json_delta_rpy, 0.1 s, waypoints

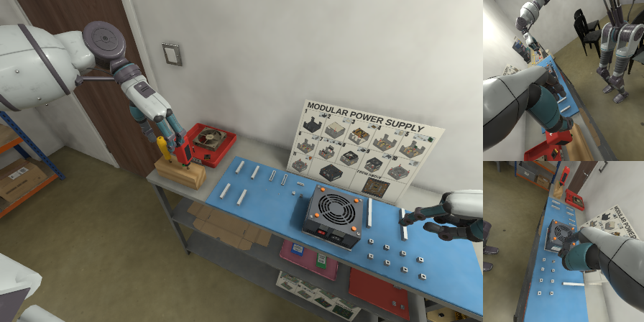R 496 -338 1060, -4 -8 -100, 41 91 -9, 0, tips 44 96 117, 40 136 150, 7 50 80. L 489 397 1138, -2 -1 -100, 14 99 -1, 56, tips 22 -20 153, 30 -97 155, 6 -96 154. Base. Head 20 46. Camera 139 28 1522, 66 24 -72, 34 -94 0

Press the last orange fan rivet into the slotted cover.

{"done": true}
